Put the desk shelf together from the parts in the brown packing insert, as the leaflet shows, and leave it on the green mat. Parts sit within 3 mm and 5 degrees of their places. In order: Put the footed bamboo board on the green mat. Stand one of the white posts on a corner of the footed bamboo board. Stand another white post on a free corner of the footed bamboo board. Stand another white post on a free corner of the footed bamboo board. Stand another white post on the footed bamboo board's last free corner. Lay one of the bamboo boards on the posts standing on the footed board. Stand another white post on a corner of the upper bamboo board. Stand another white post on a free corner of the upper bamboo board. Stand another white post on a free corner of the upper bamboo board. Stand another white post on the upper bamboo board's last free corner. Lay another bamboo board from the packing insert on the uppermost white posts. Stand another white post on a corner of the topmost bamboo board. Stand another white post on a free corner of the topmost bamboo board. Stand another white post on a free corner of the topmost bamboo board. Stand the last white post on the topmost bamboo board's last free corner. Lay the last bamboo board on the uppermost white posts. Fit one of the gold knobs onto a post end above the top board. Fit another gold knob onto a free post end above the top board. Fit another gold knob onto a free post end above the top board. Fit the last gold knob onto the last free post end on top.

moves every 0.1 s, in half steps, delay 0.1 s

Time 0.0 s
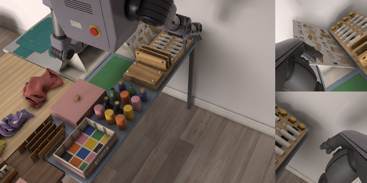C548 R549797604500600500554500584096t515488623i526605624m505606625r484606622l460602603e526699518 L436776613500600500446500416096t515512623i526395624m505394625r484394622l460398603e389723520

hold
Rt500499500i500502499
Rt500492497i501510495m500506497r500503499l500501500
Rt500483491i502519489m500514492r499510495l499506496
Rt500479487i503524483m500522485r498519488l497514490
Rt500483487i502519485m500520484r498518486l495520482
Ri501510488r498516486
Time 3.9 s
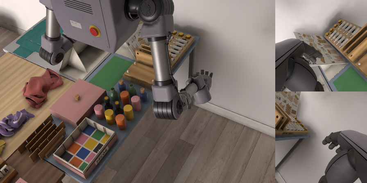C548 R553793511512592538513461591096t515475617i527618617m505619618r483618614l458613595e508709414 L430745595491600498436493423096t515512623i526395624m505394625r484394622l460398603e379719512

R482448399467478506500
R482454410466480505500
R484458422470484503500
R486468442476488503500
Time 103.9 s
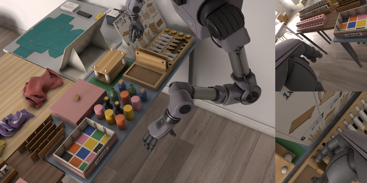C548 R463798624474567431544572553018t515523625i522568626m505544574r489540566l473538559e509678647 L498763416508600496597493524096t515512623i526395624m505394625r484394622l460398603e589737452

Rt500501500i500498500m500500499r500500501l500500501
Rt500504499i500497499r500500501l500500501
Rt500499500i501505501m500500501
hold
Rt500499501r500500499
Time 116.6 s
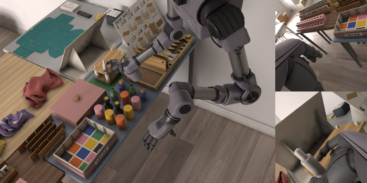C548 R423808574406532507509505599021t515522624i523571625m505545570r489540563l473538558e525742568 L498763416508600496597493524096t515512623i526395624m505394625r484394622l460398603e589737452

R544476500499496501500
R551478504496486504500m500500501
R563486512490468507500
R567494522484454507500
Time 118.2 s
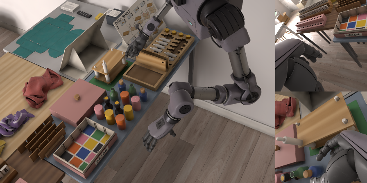C548 R459798586469532411443569545021t515522624i523571625m505544574r489540566l473538559e544706631 L498763416508600496597493523096t515512623i526395624m505394625r484394622l460398603e589737452

R543502537512488442500
R551502540519492438500
R553502538523496440500
R558498539530500442500
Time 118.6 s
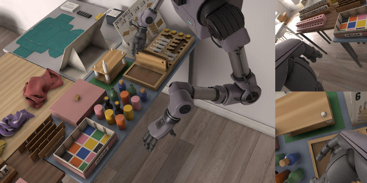C548 R469799593493547412471583547021t515522624i523571625m505544574r489540566l473538559e533694641 L498763416508600496597493524096t515512623i526395624m505394625r484394622l460398603e589737452

R563496537533502444500
R571496540538506447500
R581500545541510450500
R592514551540514455500
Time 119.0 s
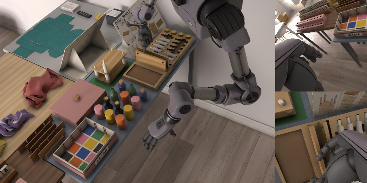C548 R484799603516566426507574567021t515522624i523571625m505544574r489540566l473538559e526687645 L498763416508600496597493524096t515512623i526395624m505394625r484394622l460398603e589737452

R597530554538518459500
R599544553538520459500
R596556550535522459500
R592566542534522460500
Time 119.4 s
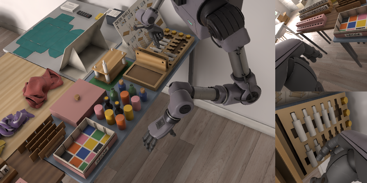C548 R505805616531577445537544582021t515522624i523571625m505544574r489540566l473538559e537697639 L498763416508600496597493524096t515512623i526395624m505394625r484394622l460398603e589737452

R581570534531518463500
R557570517521512472500
R531564504510506485500
R516554496504502493500
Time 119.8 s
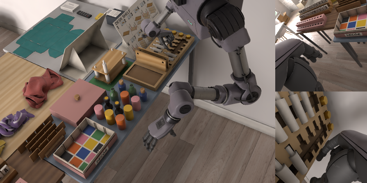C548 R522819624545578456555514582021t515522624i523571625m505544574r489540566l473538559e543717622 L498763416508600495597493524096t515512623i526395624m505394625r484394622l460398603e589737452

R506540492
R500524494
hold
hold
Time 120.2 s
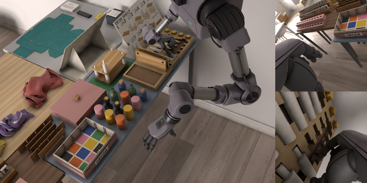C548 R524827624547577457557511582021t515522624i523571625m505544574r489540566l473538559e541724613 L498763416508600495597493524096t515512623i526395624m505394625r484394622l460398603e589737452

R501500499i500501500
R501502499t500503500i500497500
R500506497500502500500t500504500i500496500
R500508497
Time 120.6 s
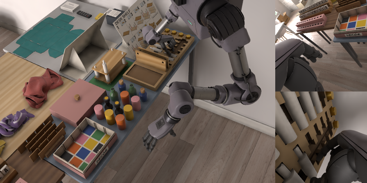C548 R524828624547577457556511582020t515522624i523571625m505544574r489540566l473538559e541725613 L498763416508600496597493524096t515512623i526395624m505394625r484394622l460398603e589737452

R499508499t500503500i500498500
R500510500t500509498i499491498m500500498r500500498l500500499
R500510500t500499500i500501500m500500501r500500501l500500501
R500510500t500506499i499494499m500500499r500500499l500500499
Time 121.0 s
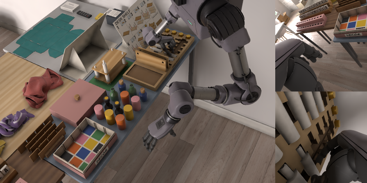C548 R524829624547577457557511581012t515528624i522565625m505544574r489540565l473538559e540726612 L498763416508600496597493524096t515512623i526395624m505394625r484394622l460398603e589737452

R500510500t499496501i500504501m500500501r500500501l500500501
R500510500
R500510500t500496501
R500510500
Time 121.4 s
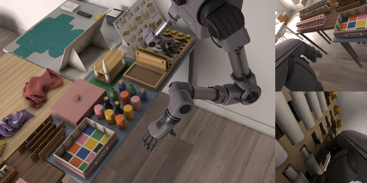C548 R524832624547577457557511581012t515528624i522566625m505544574r489540565l473538559e539727610 L498763416508600496597493524096t515512623i526395624m505394625r484394622l460398603e589737452

R500510500
R500508500
hold
hold
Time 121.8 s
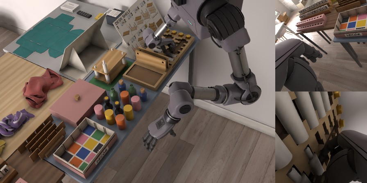C548 R525834624547577457557511581014t515526624i522567625m505544574r489540566l473538560e537729608 L498763416508600496597493524096t515512623i526395624m505394625r484394622l460398603e589737452

Rt500501500i500501500
Rt500505500
Rt500506500
hold
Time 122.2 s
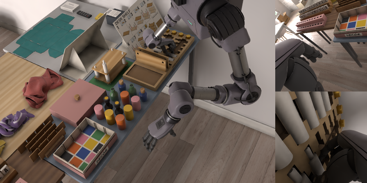C548 R524834624547577457557511581013t515528624i522568625m505544574r489540566l473538560e537729608 L498763416508600496597493524096t515512623i526395624m505394625r484394622l460398603e589737452

Rt500500499
Rt501505499i500494499m500500499l500500499
Rt501512496i499487496m500500497r500500497l500500497
R500500500t502520494i499481494
Rt502518494i499484495m500500497r500500497l500500498
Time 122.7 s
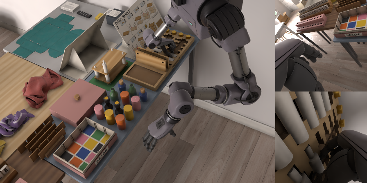C548 R524834624547577457557511581009t515531624i522565625m505544573r489540565l473538558e537729608 L498763416508600496597493524096t515512623i526395624m505394625r484394622l460398603e589737452

Rt503520493i499483494m500500497r500500497l500500498
Rm500500497l500500498
R500490500m500500497r500500497l500500498
R500474500m500500497r500501497l500500498
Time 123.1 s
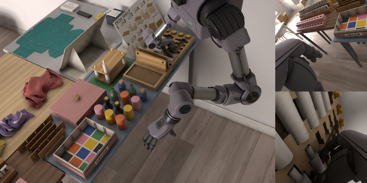C548 R524834623547577457557511581007t514532624i522565625m505544569r489540561l473538555e537729608 L498763416508600496597493524096t515512623i526395624m505394625r484394622l460398603e589737452

R497458503499498501500t503516495i499486495m500500497l500501498
R490448501497498503500t503509498i499492498m500500497r500501497l500501498
R469442499491492511500t503508498i499493498m500500497r500501498l500501498
R444432495482482519500t504511497i499491497m500501498l500501498
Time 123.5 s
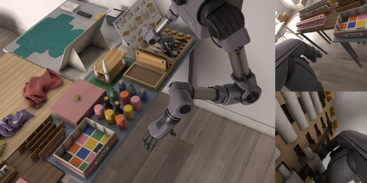C548 R523826624546578457556512582007t513532624i522565625m505544565r488541557l473539553e542723615 L498763416508600496597493524096t515512623i526395624m505394625r484394622l460398603e589737452

R420430490475472529500t503513496i499488497r500501499
R403434484471466533500t503515495i499486496m500501499l500501499
R395438478468464536500t503517494i499484495
R392444475468464536500t504519493i499482493
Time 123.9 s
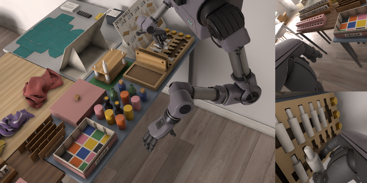C548 R507811622539579453535534587008t514532624i522565625m505545563r488543556l472540551e540707631 L498763416508600496597493524096t515512623i526395624m505394625r484394622l460398603e589737452

R389452473469462537500
R386462470471462539500t504520493i498481493
R384474467469464540500
R381486467469464543500
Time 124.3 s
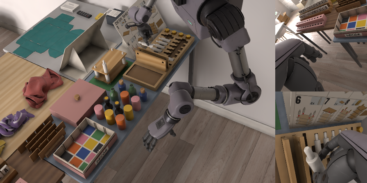C548 R486801616533578447502556583007t514533624i522565625m505545563r488543556l472540551e526691643 L498763416508600496597493524096t515512623i526395624m505394625r484394622l460398603e589737452

R378492467470466547500
R381494467472468549500
R379494465473470550500
R379492465476472553500
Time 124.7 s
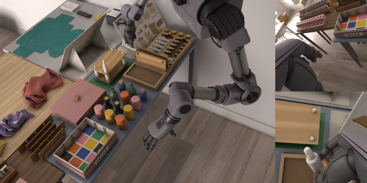C548 R457798608523574436457566561007t514533624i522565625m505545563r488543556l472540551e519693642 L498763416508600496597493524096t515512623i526395624m505394625r484394622l460398603e589737452

R382490462478472556500
R384486461483474557500
R388486460485478558500
R391486457488482558500
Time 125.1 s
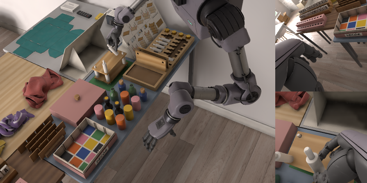C548 R432795599509569428422550538007t514533624i522565625m505545563r488543556l472540551e516705635 L498763416508600495597493524096t515512623i526395624m505394625r484394622l460398603e589737452

R401492459493486554500
R412500459496490548500t506520493
R433516467497494535500
R460534478499496523500
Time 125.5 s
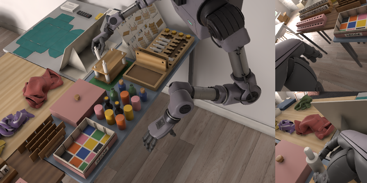C548 R409793590492564424405517525007t514533624i522565625m505545563r488543556l472540551e508718624 L498763416508600495597493524096t515512623i526395624m505394625r484394622l460398603e589737452

R478542485500498514500
R492540494
R500526500
R501510501t504517495i498484495
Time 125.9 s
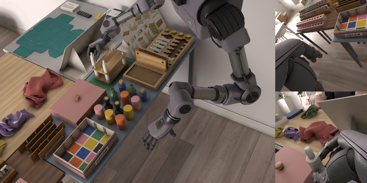C548 R403801586486562423403507523007t515533624i522565625m505545563r488543556l472540551e501724615 L498763416508600495597493524096t515512623i526395624m505394625r484394622l460398603e589737452

Rt504511497i499490497
R499500501t503509498i499492498
hold
hold
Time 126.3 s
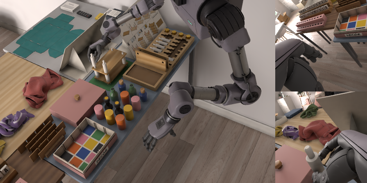C548 R403802587486563423403507524008t516532624i522565625m505545563r488543556l472540551e500724614 L498763416508600496597493524096t515512623i526395624m505394625r484394622l460398603e589737452

hold
R500500500
R501504501504500502500
R503506503506500503500
R504510502
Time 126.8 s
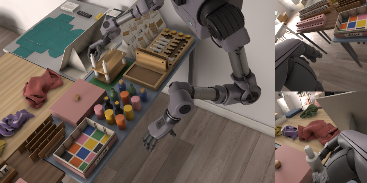C548 R403803587485564425403505524009t516532624i522565625m505545563r488543556l472540551e500724614 L498763416508600496597493524096t515512623i526395624m505394625r484394622l460398603e589737452

R501512501
R499510499
R499510499
R500512500
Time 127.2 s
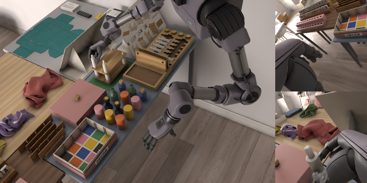C548 R403805587485564425403505524009t516532624i522565625m505545563r488543556l472540551e500725613 L498763416508600496597493524096t515512623i526395624m505394625r484394622l460398603e589737452

R501512501
R500510500
R500510500
R500506500
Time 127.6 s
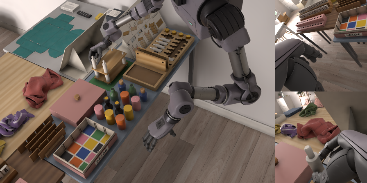C548 R403808587485564425403505524009t516532624i522565625m505545563r488543556l472540551e498726611 L498763416508600496597493524096t515512623i526395624m505394625r484394622l460398603e589737452

hold
R500500500t501513496i499488497
hold
hold
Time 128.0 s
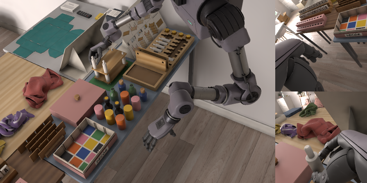C548 R403808587485564425403505524008t516532624i522565625m505545563r488543556l472540551e497726611 L498763416508600496597493524096t515512623i526395624m505394625r484394622l460398603e589737452

hold
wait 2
R503500500t501507498i500494498
Rt500499500i500499500
Ri500501500
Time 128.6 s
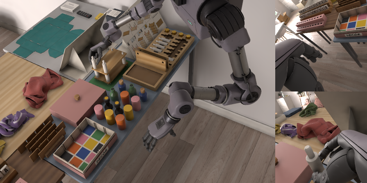C548 R404807587485564425403505524009t515532624i522566625m505545563r488543556l472540551e498726611 L498763416508600496597493524096t515512623i526395624m505394625r484394622l460398603e589737452

hold
Rt500499500i500501500
Ri500501500
Rt500495500i500505500m500500501r500500501
Rt500492500i501506500m500499505r500498505l500499504
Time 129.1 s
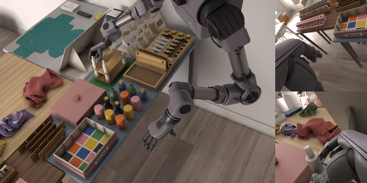C548 R404808587485564425403505524012t515529624i522568626m505545563r488543556l472540551e498726611 L498763416508600496597493524096t515512623i526395624m505394625r484394622l460398603e589737452

Ri501504500m500498507r500497506l501497505
Ri500501500m500498508r500498506l501498506
Ri500498500m500500506r500500505l500499505
Rm500501504r500500504
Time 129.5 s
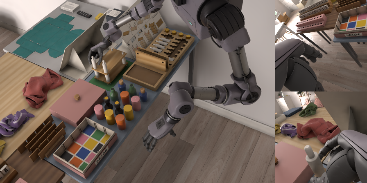C548 R404808587485564425403505524021t515522624i523573626m505543571r489540562l473537557e498726611 L498763416508600496597493524096t515512623i526395624m505394625r484394622l460398603e589737452

R501496507i500499500
R504488521m500500501l500500501
R507480534501500499500
R513476540
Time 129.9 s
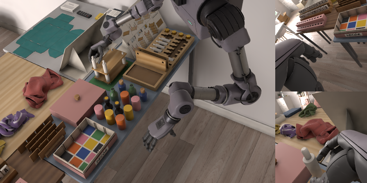C548 R404806590485565425403505524021t515522624i523571626m505544574r489540566l473538559e498725613 L498763416508600496597493524096t515512623i526395624m505394625r484394622l460398603e589737452

R531476539499504493500
R558478536496510484500
R577484529495512474500
R584490522491512467500
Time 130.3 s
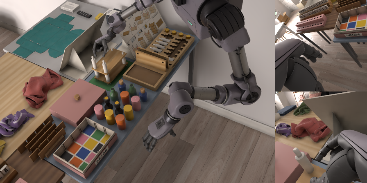C548 R411801597486565425404511527021t515522624i523571626m505544574r489540566l473538560e506718623 L498763416508600496597493523096t515512623i526395624m505394625r484394622l460398603e589737452

R583494515491514464500
R587498514494514462500
R593500517496516457500
R593500523497518456500
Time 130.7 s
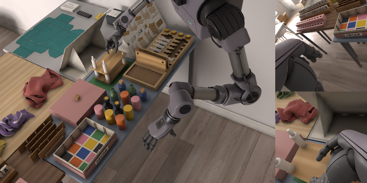C548 R434800602497563423416541536021t515522624i523571626m505544574r489540566l473538560e517708633 L498763416508600496597493524096t515512623i526395624m505394625r484394622l460398603e589737452

R592506537503522456500
R592514557509526454500
R590520572514530451500
R585522579520534454500
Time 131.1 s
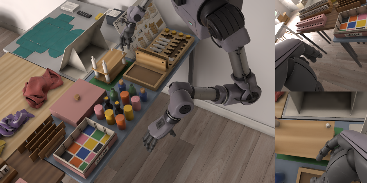C548 R455802611506566425442564551021t515522624i523571626m505544574r489540566l473538560e523696641 L498763416508600496597493524096t515512623i526395624m505394625r484394622l460398603e589737452

R584524580523534457500
R584524580524534458500
R585524585527536458500
R588522582530538458500
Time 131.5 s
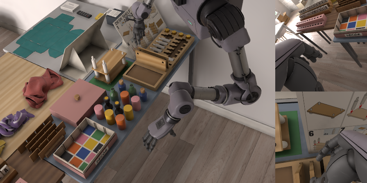C548 R474807629511575435480566572021t515522624i523571626m505544574r489540566l473538560e525689644 L498763416508600496597493524096t515512623i526395624m505394625r484394622l460398603e589737452

R590518578531538460500
R591516576532538464500
R590514575534538466500
R592514575535540464500
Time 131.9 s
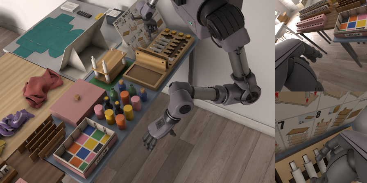C548 R494811647516585449520547586021t515522624i523571626m505544574r489540566l473538560e528690643 L498763416508600496597493524096t515512623i526395624m505394625r484394622l460398603e589737452

R588518568532536467500
R583526559531534468500
R569538545525528474500
R543550523515518483500
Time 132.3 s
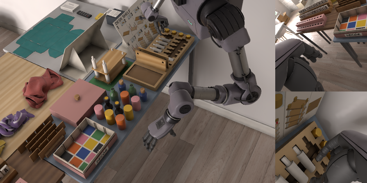C548 R513816662526590464552518584021t515522624i523571626m505544574r489540566l473538560e533700638 L498763416508600496597493524096t515512623i526395624m505394625r484394622l460398603e589737452

R521550505507508490500
R507544496
R502532496
R499516499
